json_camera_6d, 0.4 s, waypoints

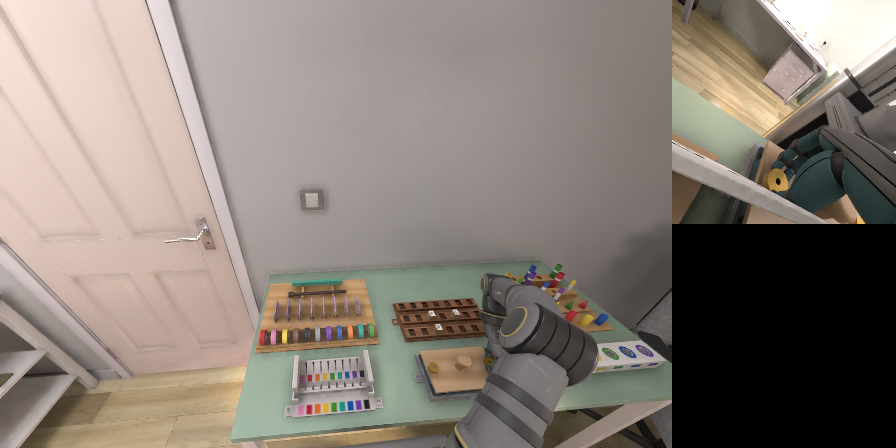R 432 387 627, 0 85 53, -23 52 -83, 19, tips 12 21 104, 19 53 106, 3 53 106. Base. Camera 724, 0 -85 -53
{"arm": {"position": [0.432, 0.387, 0.627], "rotation": [0.973, 0.120, -0.195, -0.229, 0.516, -0.826], "gripper": 0.019, "thumb": [0.012, 0.021, 0.104], "index": [0.019, 0.053, 0.106], "middle": [0.003, 0.053, 0.106]}, "base": [0.000, 0.000, 0.000]}

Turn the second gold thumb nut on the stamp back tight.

{"arm": {"position": [0.433, 0.386, 0.627], "rotation": [0.991, 0.069, -0.115, -0.134, 0.526, -0.840], "gripper": 0.024, "thumb": [0.012, 0.018, 0.104], "index": [0.019, 0.056, 0.106], "middle": [0.003, 0.056, 0.106]}, "base": [0.000, 0.000, 0.000]}
